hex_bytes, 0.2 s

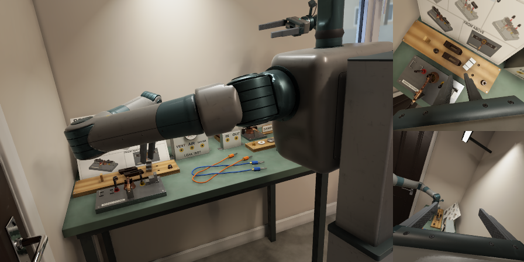R 320 -16 1249, -99 7 -14, -15 -28 95, 128. L -257 442 1015, -24 96 16, 53 -1 85, 35. Base. Camera 546, -3 32 95, 99 10 0

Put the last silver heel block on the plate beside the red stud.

8027FD7FC8008008000008D28B188366E968BBABA5800800800
